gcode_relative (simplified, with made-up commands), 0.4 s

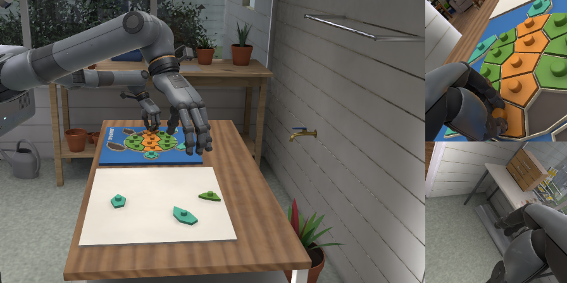R 739 -430 1230, 0 0 -100, 69 -72 0, 96, tips 17 -13 122, 29 106 123, 6 107 125, -18 107 121. L 400 706 846, 2 -1 -100, -85 53 -3, 11, tips 16 -33 124, 25 -61 125, 6 -61 124, -14 -43 57. Base. Camera 871 -1325 1560, -8 93 -35, 99 10 4

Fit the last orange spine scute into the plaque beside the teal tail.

T2 G91 G1 X-0.4 Y-0.3 Z-5.6 A0.0 B0.0 C0.0 S0.0
